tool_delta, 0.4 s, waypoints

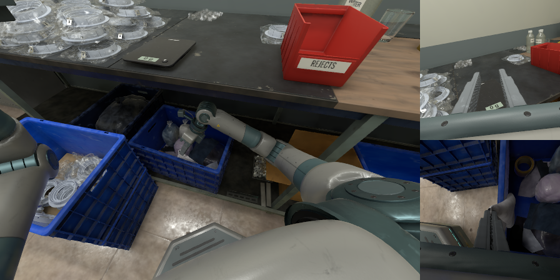R -130 590 418, -45 89 -6, 41 27 87, 2. L -232 25 396, 61 9 79, 79 0 -61, 40. Camera 1107, 0 77 64, 100 0 0

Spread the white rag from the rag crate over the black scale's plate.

R496485504508499501504 L500500500
